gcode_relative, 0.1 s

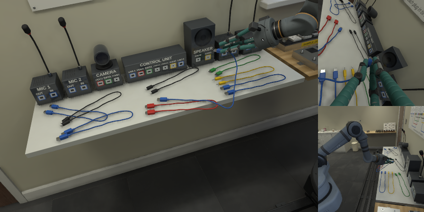R 705 34 925, 89 -11 -45, 44 -5 89, 19. Base. Camera 534 962 1389, 37 -68 -63, -91 -40 -11

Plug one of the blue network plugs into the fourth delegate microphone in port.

G91 G1 X-4.2 Y-5.7 Z-3.1 A0.0 B0.0 C-1.3 S8.6
